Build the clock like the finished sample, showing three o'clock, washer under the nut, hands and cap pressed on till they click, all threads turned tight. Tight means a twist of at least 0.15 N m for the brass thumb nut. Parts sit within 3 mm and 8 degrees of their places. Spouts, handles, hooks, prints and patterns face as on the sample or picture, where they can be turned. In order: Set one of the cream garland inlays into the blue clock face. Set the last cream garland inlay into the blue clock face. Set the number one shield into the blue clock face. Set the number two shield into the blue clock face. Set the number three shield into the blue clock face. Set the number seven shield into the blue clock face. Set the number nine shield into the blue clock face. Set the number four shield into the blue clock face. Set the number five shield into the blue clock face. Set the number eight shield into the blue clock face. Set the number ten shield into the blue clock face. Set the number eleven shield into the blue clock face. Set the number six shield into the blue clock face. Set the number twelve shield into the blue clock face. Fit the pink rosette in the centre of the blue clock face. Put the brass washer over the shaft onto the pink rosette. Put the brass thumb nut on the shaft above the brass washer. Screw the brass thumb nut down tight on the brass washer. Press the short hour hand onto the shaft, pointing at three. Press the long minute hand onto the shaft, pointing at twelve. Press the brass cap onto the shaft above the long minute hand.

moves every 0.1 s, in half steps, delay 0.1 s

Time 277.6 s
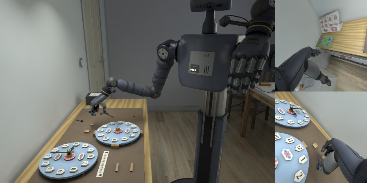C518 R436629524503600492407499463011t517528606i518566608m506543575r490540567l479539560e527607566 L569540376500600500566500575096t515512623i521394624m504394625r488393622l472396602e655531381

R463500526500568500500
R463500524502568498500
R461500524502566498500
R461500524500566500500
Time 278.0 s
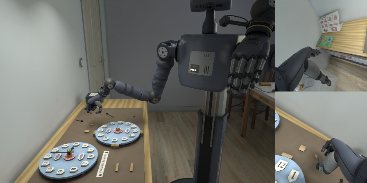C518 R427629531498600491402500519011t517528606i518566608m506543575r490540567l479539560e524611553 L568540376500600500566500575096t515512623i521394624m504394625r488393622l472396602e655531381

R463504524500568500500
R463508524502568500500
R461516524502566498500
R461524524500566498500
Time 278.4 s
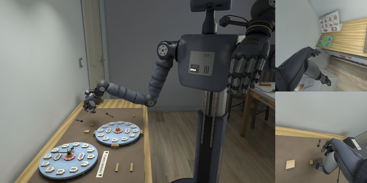C518 R419630537494600493423500564011t517528606i518566608m506543575r490540567l479539560e516610539 L568540376500600500566500575096t515512623i521394624m504394625r488393622l472396602e655531381

R461530526500568500500
R461532526500568500500e436466461
R461534526500568500500e428456468
R463534526500566500500
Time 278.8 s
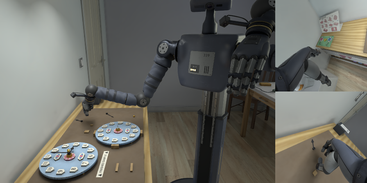C518 R411636542492600496464501593011t517528606i518566608m506543575r490540567l479539560e503605528 L568540376500600500566500575096t515512623i521394624m504394625r488393622l472396602e655531381

R465532525500562500500
R470528521500554500500
R479520515500540500500
R488512508500524500500
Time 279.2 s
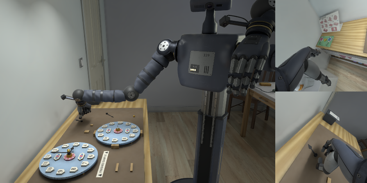C518 R403643547491600500509501600011t517528606i518566608m506543575r490540567l479539560e486592524 L568540376500600500566500575096t515512623i521394624m504394625r487393622l472396602e655531381

R495504503500510500500
R500500502
R500500500500500500500
hold
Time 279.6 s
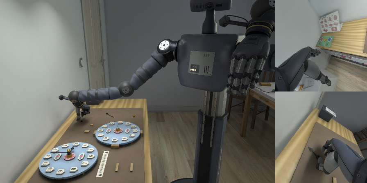C518 R402645549492600501520500598011t517528606i518566608m506543575r490540567l479539560e481587524 L568540376500600500566500575096t515512623i521394624m504394625r488393622l472396602e655531381

hold
hold
R502504500
R502508500
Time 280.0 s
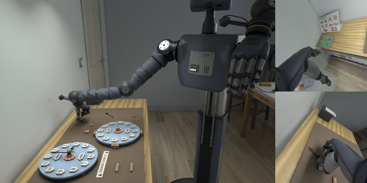C518 R401645549492600501520500598011t517528606i518566608m506543575r490540567l479539560e481587524 L568540376500600500566500575096t515512623i521394624m504394625r488393622l472396602e655531381

R502516498500502498500
R502522498
R502524498
R502522500t500504500i500495500
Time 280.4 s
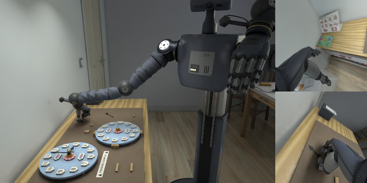C518 R402649548493600502521500598011t517528606i518566608m506543575r490540567l479539560e480586524 L568540376500600500566500575096t515512623i521394624m504394625r488393622l472396602e655531381

R500514500t500505500
R500508500i500495500
Ri501494500
hold
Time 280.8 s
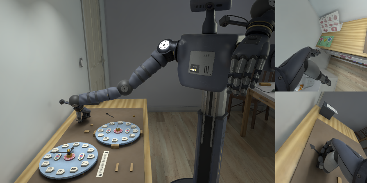C518 R402652548492600502521500598004t517533606i518561608m506543575r490540567l479539560e480585524 L568540376500600500566500575096t515512623i521394624m504394625r488393622l472396602e655531381

Rt500497500i500499499l500500499
Rt500500499i500498498m500500498r500500498l500500498
Rt501502498m500500497r500500497l501500497
Rt501504498i501496498m500500497r500500497
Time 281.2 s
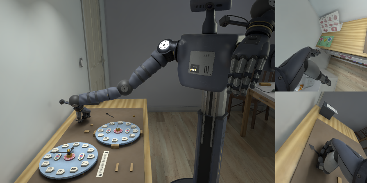C518 R402651548492600501521500598004t517531606i518558607m506543574r490540566l478539559e479585524 L568540376500600500566500575096t515512623i521394624m504394625r488393622l472396602e655531381

Rm500500497r500500497l501501497
Ri501496498m500500497r500500497
Rt500502499m500500497r500500497l500500498
Rm500500497r500500497l500500498
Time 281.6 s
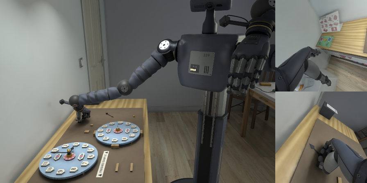C518 R402651548492600502521500598003t518533606i519559608m506543570r490540562l479540556e480585524 L568540376500600500566500575096t515512623i521394624m504394625r488393622l472396602e655531381

Rm500500497l500500498
hold
Rm500501498r500501498l500501498
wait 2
R500494502m500500499r500501499
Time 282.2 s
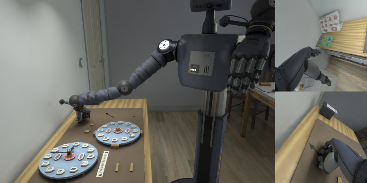C518 R402651548492600502521500598003t518534606i519559608m506544566r490541559l479541553e480585524 L568540376500600500566500575096t515512623i521394624m504394625r487393622l472396602e655531381

R500488500500498500500
R505478497500490500500
R511470494500478500500
R518466489500462500500
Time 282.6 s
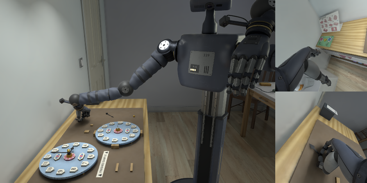C518 R402649548492600501518500598003t518534606i519559608m506544565r490542557l478541552e482587524 L568540376500600500566500575096t515512623i521394624m504394625r488393622l472396602e655531381

R525468484500448500500
R530470481500438500500
R530472481500434500500
R530472481500432500500
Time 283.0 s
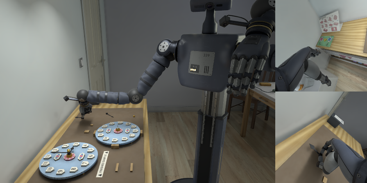C518 R406643545492600499488500599003t518534606i519559608m506544565r490542557l478541552e496601525 L568540376500600500566500575096t515512623i521394624m504394625r488393622l472396602e655531381

R530472479500432500500
R530472479500432500500e556528552
R530474479500432500500e549520559
R528476480500432502500t499501500i501495498r499501500
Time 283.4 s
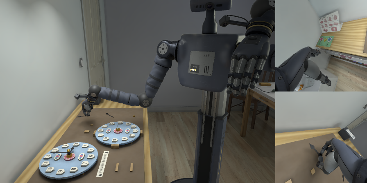C518 R414636540495600495436500577003t518534606i519559608m506544565r490542557l478541552e510609534 L568540376500600500566500575096t515512623i521394624m504394625r488393622l472396602e655531381

R528480480500432500500
R530486481498432500500
R530494481498432500500
R530498481500432500500
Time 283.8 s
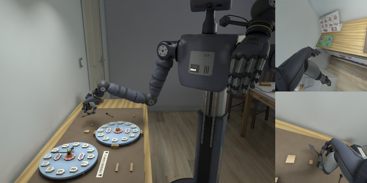C518 R420632536497600493407500536003t517533607i519558608m506544565r490542557l478541552e519610547 L568540376500600500566500575096t515512623i521394624m504394625r488393622l472396602e655531381

R528500480500432500500
R528500480498432500500
R530500479498432500500
R530500479498432500500
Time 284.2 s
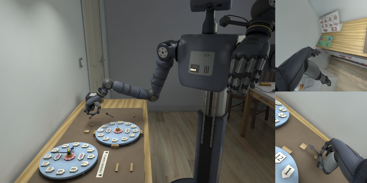C518 R427632531501600493401500486003t517533607i519558608m506544565r489542557l478541552e523608561 L568540376500600500566500575096t515512623i521394624m504394625r488393622l472396602e655531381

R528502480498434498500
R528502480500434498500
R528500478500432500500
R528500478498432500500
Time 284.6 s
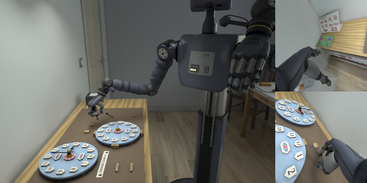C518 R433632526505600494420500440003t517533607i519558608m506544565r489542557l478541552e521602572 L569540376500600500566500575096t515512623i521394624m504394625r488393622l472396602e655531381

R530500479498432498500
R530500479500432498500e464478510
R530500479500432500500
R528500478498432500500
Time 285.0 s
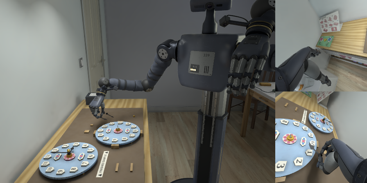C518 R440632522508600497460501408003t517533607i519558608m506544565r489542557l478541552e514596577 L568540376500600500566500575096t515512623i521394624m504394625r488393622l472396602e655531381

R528500478498432500500
R530500479500432500500
R530500479500432500500
R530500479500432500500
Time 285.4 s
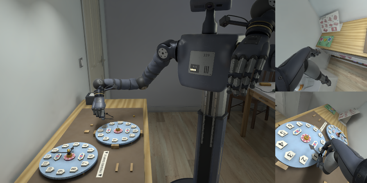C518 R446632517508600501510500401003t517533607i519558608m506544565r489542557l478541552e505592577 L568540376500600500566500575096t515512623i521394624m504394625r488393622l472396602e655531381

R530500479500434500500
R532502479500434498500
R530502477500432498500t500503498e458480475
R530502477500432500500e450464483
